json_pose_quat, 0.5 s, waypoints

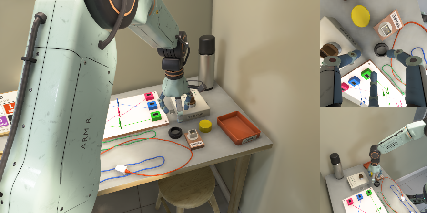R 490 55 89, -1 0 -100, -90 43 1, 67, tips 0 -41 147, 36 21 147, -36 21 147. Base. Camera -18 -203 554, 67 43 -60, 46 -88 -12
{"arm": {"position": [0.490, 0.055, 0.089], "rotation": [0.003, 0.535, -0.845, -0.003], "gripper": 0.067, "thumb": [0.000, -0.041, 0.147], "index": [0.036, 0.021, 0.147], "middle": [-0.036, 0.021, 0.147]}, "base": [0.000, 0.000, 0.000]}

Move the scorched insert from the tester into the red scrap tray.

{"arm": {"position": [0.597, 0.048, 0.105], "rotation": [0.002, 0.370, -0.929, -0.001], "gripper": 0.066, "index": [0.035, 0.020, 0.147], "middle": [-0.035, 0.020, 0.147]}}
